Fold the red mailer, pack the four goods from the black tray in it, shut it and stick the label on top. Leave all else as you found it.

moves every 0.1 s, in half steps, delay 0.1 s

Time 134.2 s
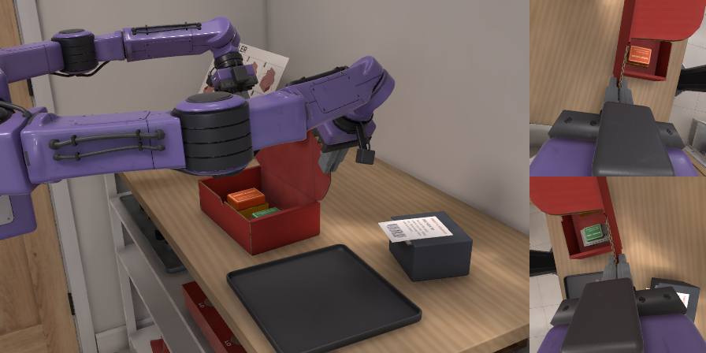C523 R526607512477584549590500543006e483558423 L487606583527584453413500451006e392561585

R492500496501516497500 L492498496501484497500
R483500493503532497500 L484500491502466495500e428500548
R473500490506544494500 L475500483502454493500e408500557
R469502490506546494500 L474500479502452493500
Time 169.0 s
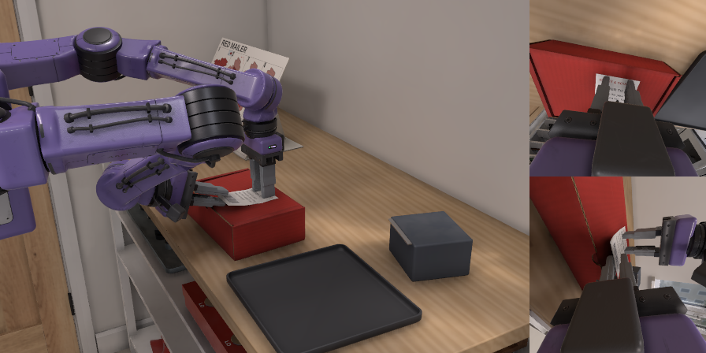C523 R475626524580536548530407519012e479562445 L495630536501600500548500412029e415558553

R447514469496510506500e492550509
R468542481498510505500
R492558494499506503488
R510558503
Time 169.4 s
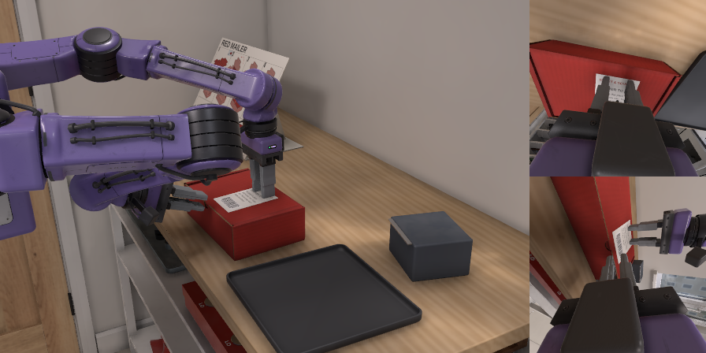C523 R465627519581539544533408519012e479570446 L495630536501600500548500412029e415558553

R516542509
R513524508
hold
hold
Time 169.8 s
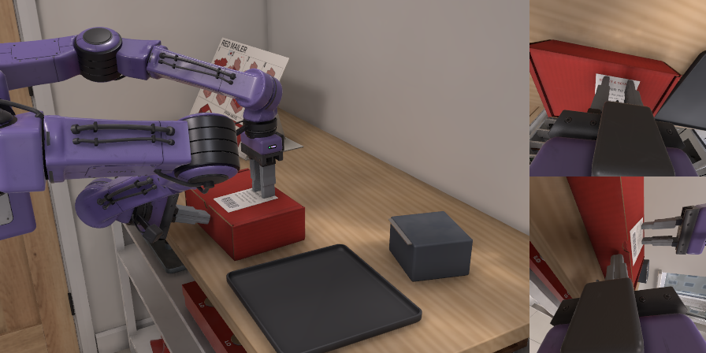C523 R467636520581538543534408519000e477572448 L495630536501600500548500412029e415558553

hold
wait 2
L485510493
L472510486
L461510479
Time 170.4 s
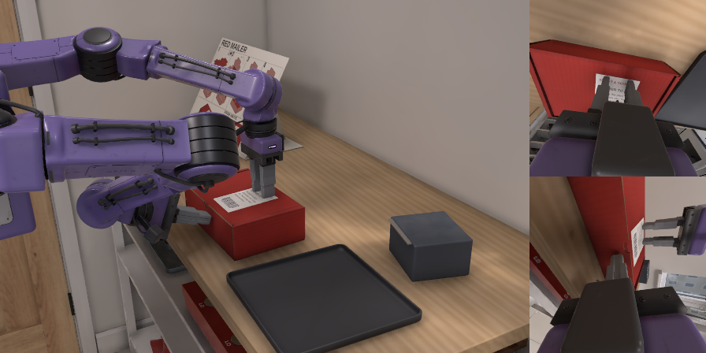C523 R467636520581539544534408519000e477572448 L495630536501600500548500412029e415557554

L458510476
L456510475
L456510475
L457510474e485490524
